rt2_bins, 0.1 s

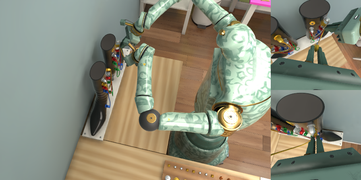R 604 -148 301, 53 22 -82, 37 -93 0, 6. L 541 -37 349, 45 -37 -82, -64 -77 -1, 12. Base. Camera 348 730 1459, 9 -47 -88, -97 -22 2

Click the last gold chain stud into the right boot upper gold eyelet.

0 128 128 128 128 128 128 176 128 128 128 128 128 128 255 128 128 128
